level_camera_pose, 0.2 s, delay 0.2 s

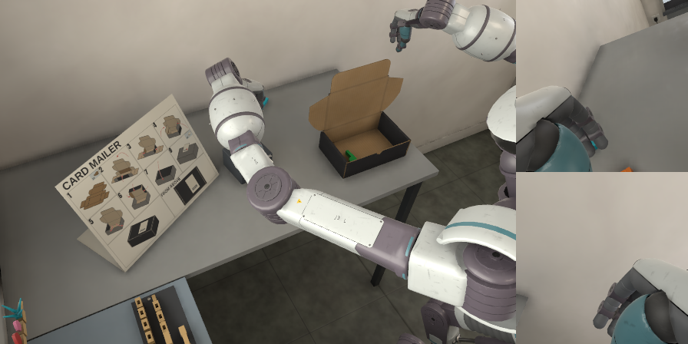R 489 869 1377, -2 98 17, -12 -17 98, 24, tips 22 36 153, 30 80 154, 5 81 154. L -25 1016 1170, 0 100 0, -53 -1 -85, 50, tips 21 -23 153, 29 -93 155, 6 -93 155. Base. Camera 1081, 0 75 66, 100 0 0
R622717594498598517488483598024t500500500i500500500m500500500 L494754543500600500447499415050t500500500i500500500m500500500 B500500500

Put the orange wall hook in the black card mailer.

L493764542501600500447500415050m500501500
